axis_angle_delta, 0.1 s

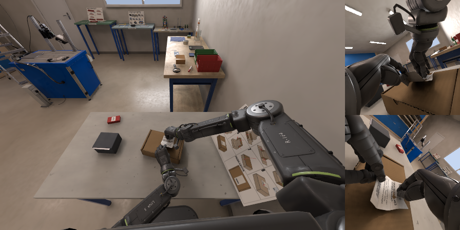R 505 -10 83, 9 10 -99, 69 71 14, 0, tips 13 37 104, 18 44 106, 4 42 105, -10 42 102, -23 44 92. L 432 16 109, 80 2 -60, -55 -38 -74, 0, tips 13 -42 102, 22 -45 106, 3 -40 103, -10 -40 101, -23 -42 92. Base. Camera 129 -7 702, 68 -5 -74, -7 -100 0

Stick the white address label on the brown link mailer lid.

right position: 0.1 -0.1 -0.6; rotation: -0.86 0.12 -0.49 0.2; thumb: 0.2 1.8 -0.9; index: -0.1 -1.3 -0.6; middle: 0.0 -0.6 -0.3; ring: 0.0 0.0 0.0; little: 0.0 0.1 0.0
left position: 0.2 0.0 -0.1; rotation: 0.45 0.81 -0.37 0.1; thumb: 0.2 -1.3 -0.7; index: -0.5 1.5 -0.7; middle: 0.0 0.2 -0.1; ring: 0.0 0.0 0.0; little: 0.0 0.2 0.0
base: 0.0 0.0 0.0
